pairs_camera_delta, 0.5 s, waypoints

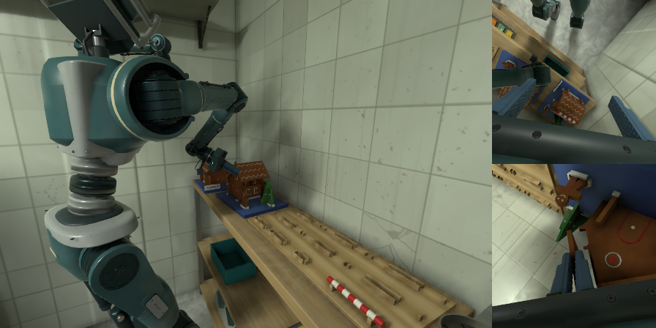R -40 34 946, 86 50 3, -36 56 75, 7. L -332 -264 906, 0 98 22, -79 -13 60, 110. Base. Camera 385, 0 -98 -22

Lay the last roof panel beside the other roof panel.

R: position x=-1 y=+5 z=+5 rotation rx=+0.1 ry=-0.2 rz=-0.5 grip=-7 | L: position x=+0 y=+0 z=+0 | base forward=+0 left=+0 turn_left=+0.0
